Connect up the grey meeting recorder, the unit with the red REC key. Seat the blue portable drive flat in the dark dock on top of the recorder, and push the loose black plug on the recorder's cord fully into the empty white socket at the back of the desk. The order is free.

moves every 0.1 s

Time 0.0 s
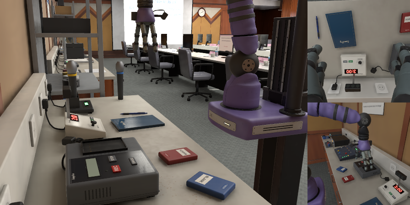C514 R494514530500600500531500405126t518426647i518574647m482574647r482426647e576438530

hold
R503503493500502500500t500506500i500494500m500494500r500506500
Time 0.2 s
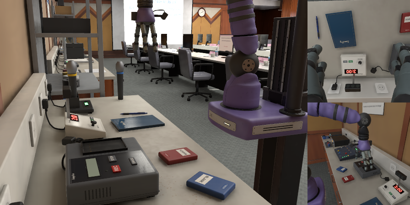C514 R494514530500600500530500405126t518426647i518573647m482573647r482427647e576438530

R507508483500505500500t500512500i500489500m500489500r500511500
R512514470500508500500t500511500i500489500m500489500r500511500
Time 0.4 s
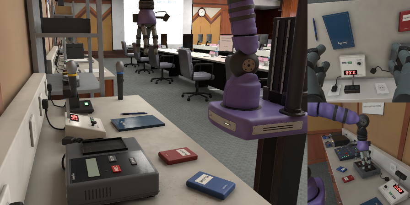C514 R496517525500600500526500403114t518435647i518565647m482565647r482435647e577438530

R516519459500511500500t500509499i500490499m500490499r500511499
R519523453500514500500t500506500i500496500m500496500r500504500
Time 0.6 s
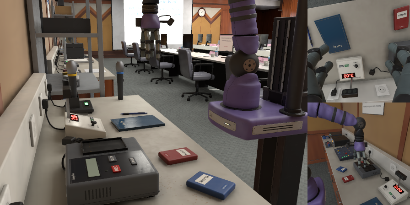C514 R500522515500600501516500401103t518440647i518559647m482559647r482441647e578437529

R521525450500514500500t500504500i500496500m500496500r500504500
R521525449499514500500t500500501i500490501m500490501r500510501
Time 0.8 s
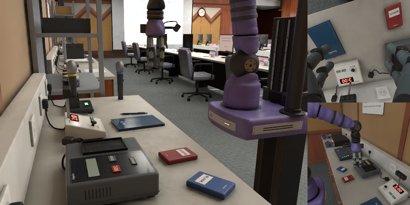C514 R505527504500600501506501400099t518443647i518558647m482558647r482442647e580437527

R521524448499515500500t500516502i500466499m500466499r500534499
R521525448500515500500t500501500i500501500m500501500r500499500
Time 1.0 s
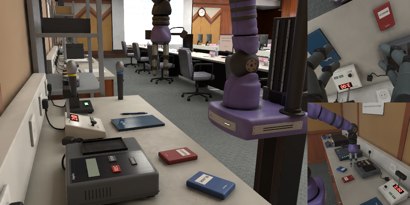C514 R509533493500600500494500400074t518450648i518540648m482540648r482460648e579437526

R521525448500515500500i500510499m500510499
R521525449499515500500r500482499
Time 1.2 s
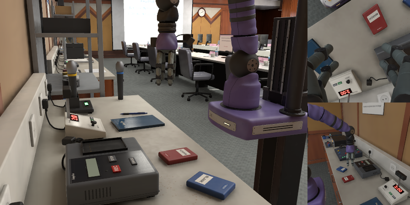C514 R514538481500600501483501401091t518445647i518552648m482552648r482448648e577438523

R521525449499515500500t500497499
R521525448499515500500
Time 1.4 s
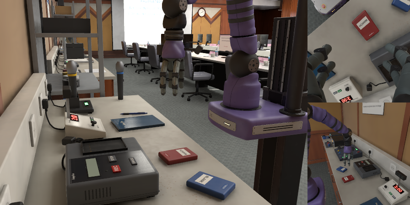C514 R519544470500600501472501404096t518443647i518556647m482556647r482444647e573439519

R520525448499515500500
R521524448499515500500
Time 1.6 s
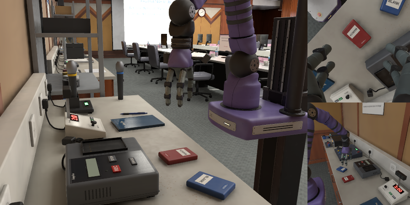C514 R524550459500600500461501408097t518443647i518556647m482556647r482443647e569441514

R521524449499515500500
R521525449499514500500
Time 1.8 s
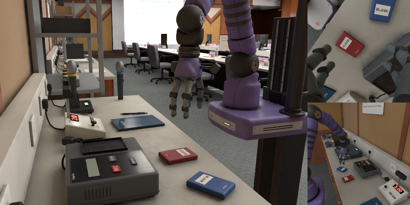C514 R529555447500600500451500413097t518443647i518556647m482556647r482443647e565443507

R520526449500514500500
R519531452500512500500
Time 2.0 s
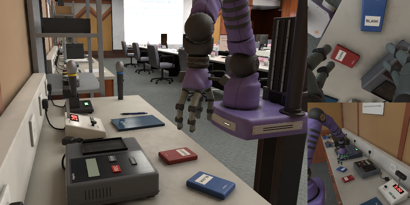C514 R533561436500600501443501418097t518443647i518556647m482556647r482443647e562447498

R517538457499509500500
R515542464499505500500
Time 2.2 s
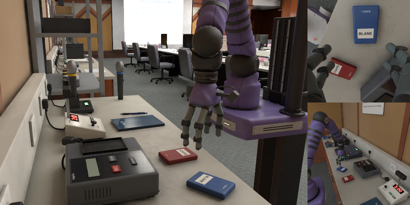C514 R537570427500600501438501421097t518443647i518556647m482556647r482443647e560453489

R513544470
R510539477
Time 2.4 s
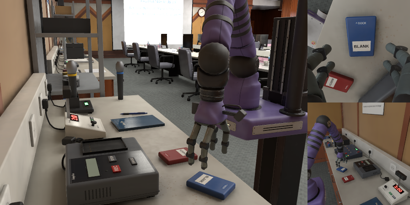C514 R540580421500600501438501422097t518443647i518556647m482556647r482443647e558459480

R507529483
R504517490
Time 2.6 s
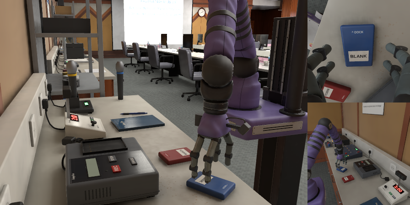C514 R541586418500600500438501422097t518443647i518556647m482556647r482443647e557463475

hold
hold
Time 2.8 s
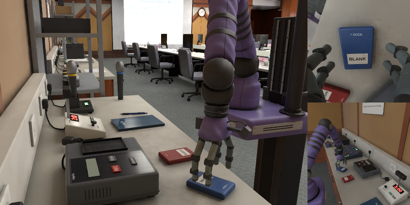C514 R541586417500600500438500422097t518443647i518556647m482556647r482443647e557465474

hold
R500501501t500502500
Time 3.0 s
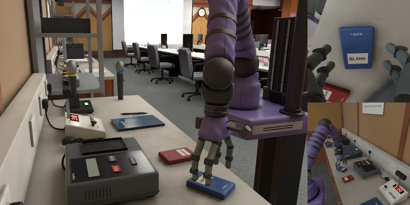C514 R541586418500600500438500422097t518443647i518556647m482556647r482443647e557464474

R499509504t500504500i500498500m500498500r500502500
R498518506t500510501i500488501m500488501r500511501
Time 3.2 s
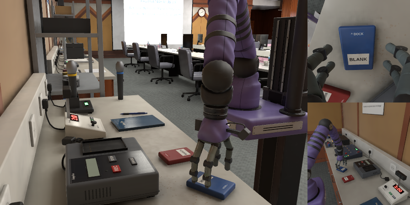C514 R541589419500600500438500422093t518446647i518555647m482555647r482444647e557465473

R498521504t500501500i500498500m500498500r500502500
R499519502t500507500i500488500m500488500r500512500
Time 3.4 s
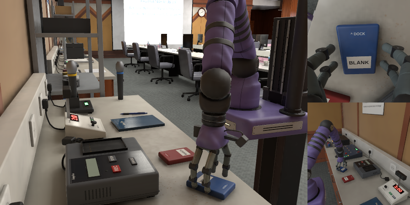C514 R540594419500600500438500422085t518449647i518550647m482550647r482449647e555467472

R501512501t500496499i500504499m500504499r500497499
R501504500
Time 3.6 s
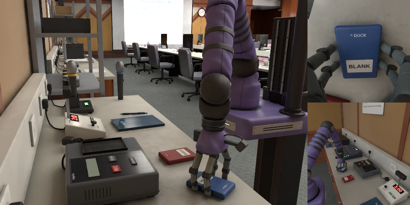C514 R541596419500600500438500422083t518449647i518549647m482549647r482451647e555469470

R500500500
Rt500498500
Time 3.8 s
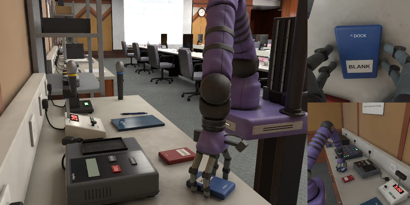C514 R541596419500600500438500422091t518447646i518553646m482553646r482447646e555469470

Rt500505500i500496500m500496500r500503500
Rt500508500i500490500m500490500r500510500
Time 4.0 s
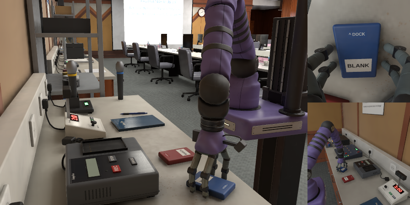C514 R540596419500600500438500422086t518449646i518551646m482551646r482448646e554469470

R502499500500499500500t500512500i500488500m500488500r500512500
R504499500t500507500i500490500m500490500r500510500
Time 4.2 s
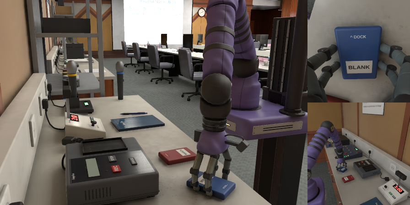C514 R541596419500600500439500421073t518456646i518544646m482544646r482456646e555469470

R500500501t500496500i500499500m500499500r500501500
R497500501t500502500i500486499m500486499r500513499
